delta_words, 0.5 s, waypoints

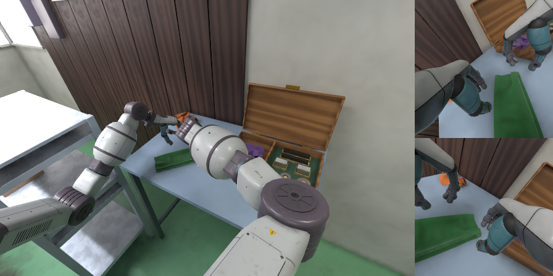R -80 625 708, -8 99 9, 45 -5 89, 40, tips 21 28 153, 30 88 154, 6 88 154. L -215 617 802, 14 99 -4, -79 9 -61, 40, tips 21 -28 154, 30 -88 155, 6 -89 155. Base. Camera 1554, -5 61 79, 100 8 0

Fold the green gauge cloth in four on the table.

R left 11 down 11 away 13 tipaway 2 cw 22 tipleft 2 open 1t500500500i500500500m500500500 L right 82 down 13 away 7 tipnear 2 cw 35 open 1t500501500i500500500m500499500 B500500500
